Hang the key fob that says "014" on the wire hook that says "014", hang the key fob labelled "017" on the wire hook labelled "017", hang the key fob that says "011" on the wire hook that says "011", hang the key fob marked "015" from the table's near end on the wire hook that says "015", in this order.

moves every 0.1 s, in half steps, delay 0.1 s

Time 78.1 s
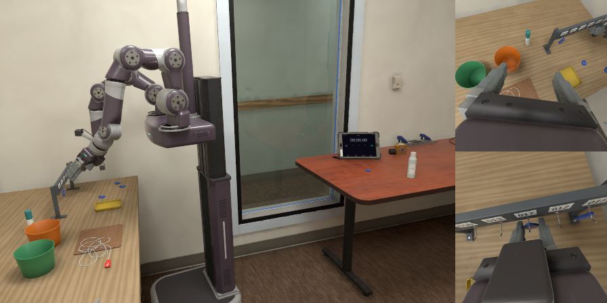C516 R288638654432571482474500597031e342530666 L349596555430569517528505596094e412493559

hold
R502498500500500500510
hold
hold
hold
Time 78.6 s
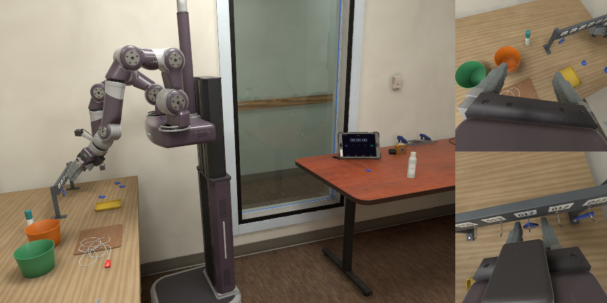C516 R288639654432571482474500597041e342530666 L349597555430569517528505596094e412493559

R504494501
R510488503
R523476505
R536462509
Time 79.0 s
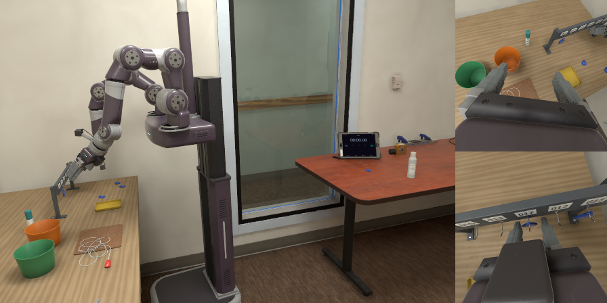C516 R290637654432571482474500597041e343527667 L349597555430569517528505596094e412493559

R541456520498500502500
R538458539497500507500
R523474559496500513500
R503494578495500519500
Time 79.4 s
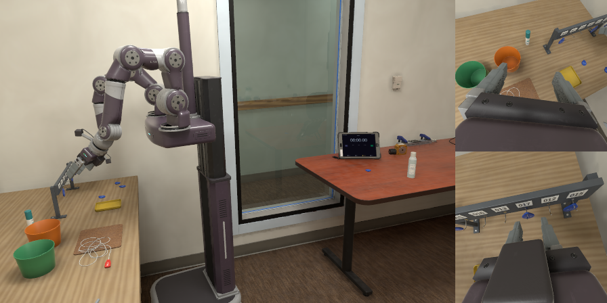C516 R297628661430569481475500597041e346520675 L349597554430569517528505596094e412493559

R490506584495500523500
R489508580495500523500
R493504564496502517500
R496502543497502510500
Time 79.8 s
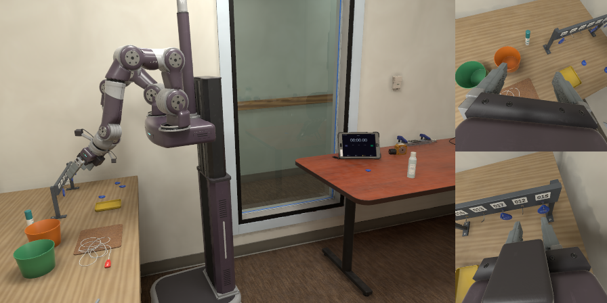C516 R295630678420557479474500597041e348529691 L349596555430569517528505596094e412493559

R499500520499500506500
R501498506
hold
hold
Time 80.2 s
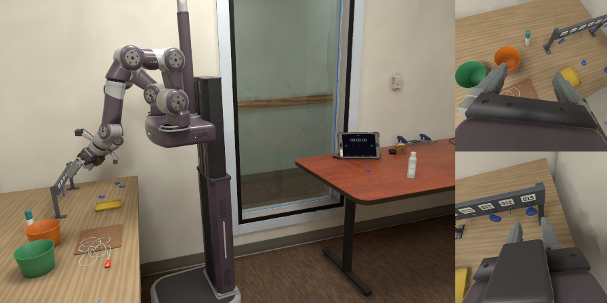C516 R294630682418553478474500597041e349531694 L349597555430569517528505596094e412493559

hold
hold
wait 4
R494502499
R483508496
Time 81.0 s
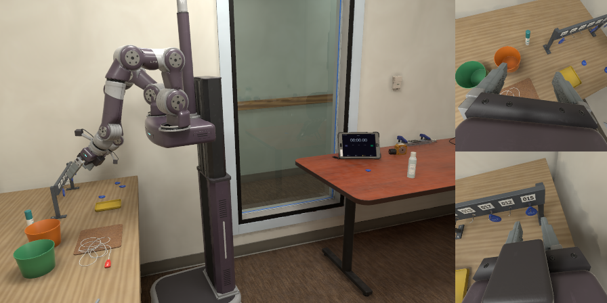C516 R294630682418554479475500597041e349531693 L349596555430569517528505596094e412493559

R467518495
R456526492498500500500
R458526492
R467522493
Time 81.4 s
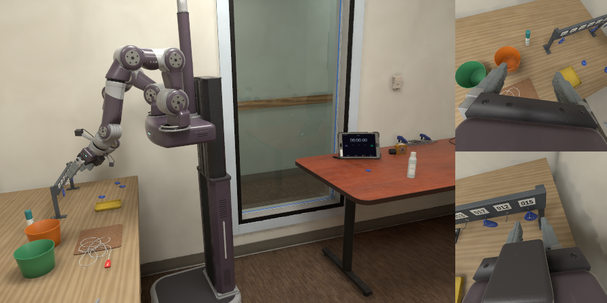C516 R286635681418553478474501597041e346537691 L349597555430569517528505596094e412493559

R477514493
R483508496
R492504497
hold
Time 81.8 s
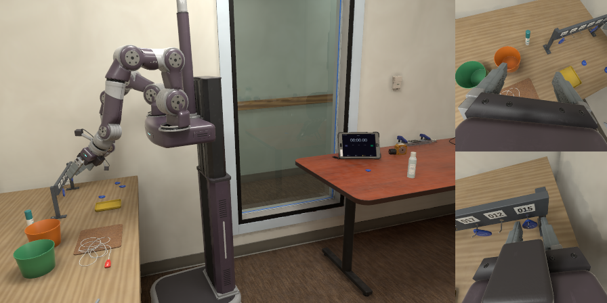C516 R281638680418553478474501597041e344541689 L349596555430569517528505596094e412493559

hold
R504496499500500502496
hold
R502498500
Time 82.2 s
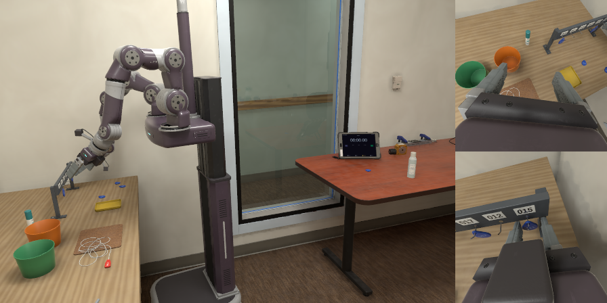C516 R281638680418553478474501597037e344541689 L349596555430569517528505596094e412493559

R500498500500500500496
hold
R502498500500500500496
hold
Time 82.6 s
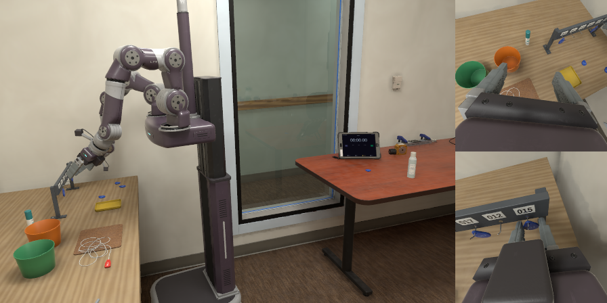C516 R280638680418553478475501597031e344541689 L349596555430569517528505596094e412493559

R502498500500500500496
hold
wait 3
R508496501505500491500
R512496502507500481500
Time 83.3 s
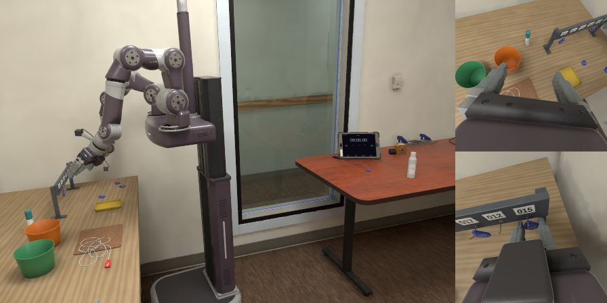C516 R281638680419555479475500597031e344540689 L349597555430569517528505596094e412493559

R514496502508500471500
R517498504509500466500
R517498504509500464500
R517496504509500462500
